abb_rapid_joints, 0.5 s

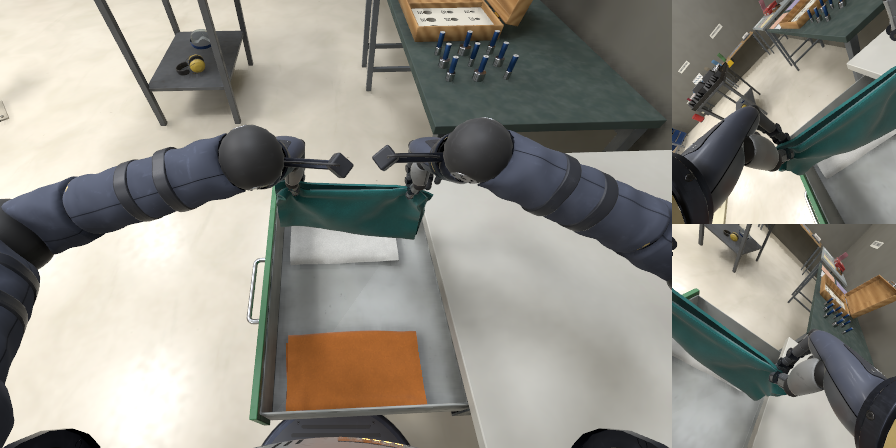R joints 59 44 -63 122 36 -88 63, 524 -143 973, 7 0 -100, 100 5 7, 1, tips 22 34 125, 22 51 126, 8 49 125, -13 47 121, -28 49 109. L joints 65 34 -72 120 31 -90 71, 526 73 977, 13 0 -99, -99 8 -13, 2, tips 14 -36 125, 22 -52 126, 6 -54 127, -13 -48 121, -28 -49 109. Torso joints 707. Base. Head 0 54. Camera 124 0 1409, 59 0 -81, 0 -100 0
T_ROB_R: MoveAbsJ [58.7,43.7,-62.5,122.1,35.7,-88.0,63.3], vmax, fine, tool0;
T_ROB_R: g_MoveTo 1.2;
T_ROB_R: Set_thumb [22.4,33.7,125.0];
T_ROB_R: Set_index [21.6,51.2,125.9];
T_ROB_R: Set_middle [8.0,48.5,125.1];
T_ROB_R: Set_ring [-12.7,47.5,121.2];
T_ROB_R: Set_little [-27.9,49.3,108.8];
T_ROB_L: MoveAbsJ [65.0,33.8,-71.8,119.7,30.8,-90.2,70.5], vmax, fine, tool0;
T_ROB_L: g_MoveTo 1.6;
T_ROB_L: Set_thumb [14.0,-36.4,124.9];
T_ROB_L: Set_index [21.5,-52.1,126.2];
T_ROB_L: Set_middle [6.2,-53.9,126.9];
T_ROB_L: Set_ring [-12.8,-47.8,121.4];
T_ROB_L: Set_little [-28.0,-49.2,109.2];
Set_torso [706.9];
Set_base [0.0,0.0,0.0];
Set_head [0.0,54.1];

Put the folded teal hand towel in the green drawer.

T_ROB_R: MoveAbsJ [54.8,41.9,-64.9,116.1,32.3,-81.1,60.5], vmax, fine, tool0;
T_ROB_R: g_MoveTo 0.0;
T_ROB_R: Set_thumb [20.3,74.8,103.6];
T_ROB_R: Set_index [18.6,26.3,114.0];
T_ROB_R: Set_middle [4.9,38.3,119.3];
T_ROB_R: Set_ring [-12.7,47.3,121.1];
T_ROB_R: Set_little [-27.7,49.2,108.7];
T_ROB_L: MoveAbsJ [59.9,34.5,-74.0,116.5,25.6,-85.9,71.8], vmax, fine, tool0;
T_ROB_L: g_MoveTo 0.0;
T_ROB_L: Set_thumb [20.2,-77.4,102.9];
T_ROB_L: Set_index [18.8,-27.9,114.1];
T_ROB_L: Set_middle [5.1,-38.7,118.8];
T_ROB_L: Set_ring [-12.9,-47.7,121.2];
Set_head [0.0,54.0];
